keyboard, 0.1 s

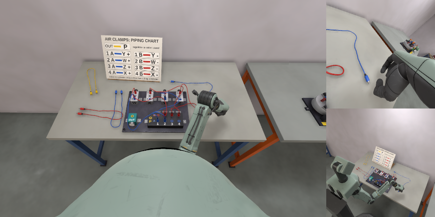R 296 738 461, 1 100 -1, 89 0 45, 12, tips 22 35 129, 23 78 131, 8 52 89, -13 48 80. Base. Head 0 56. Camera 811, 0 83 56, 100 0 0

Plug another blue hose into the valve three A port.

> f3 s1 e3 x1
